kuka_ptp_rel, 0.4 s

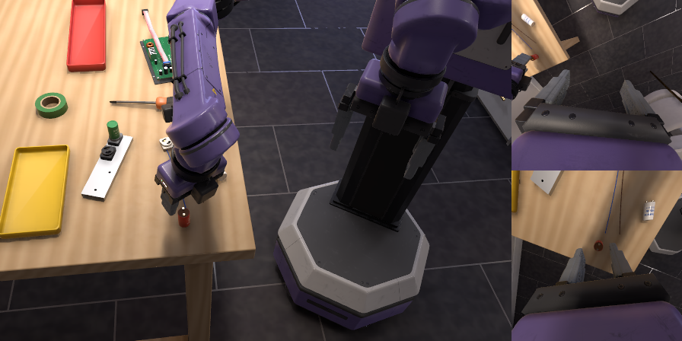R joints 76 47 101 81 27 127 102, 557 -329 86, -11 -23 -97, -91 42 0, 46. L joints 142 -12 44 73 6 -87 73, 484 -71 272, 0 0 -100, 0 100 0, 94. Torso joints 730. Camera 942 -84 711, -61 -20 -77, -41 91 9

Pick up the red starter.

R: PTP_REL {A1 -5.53, A2 -0.33, A3 2.67, A4 -0.77, A5 -1.39, A6 -3.67, A7 1.67}
L: PTP_REL {A1 0.10, A2 0.08, A3 0.00, A4 0.30, A5 -0.11, A6 0.25, A7 -0.05}
SET_torso({t1 0.8})
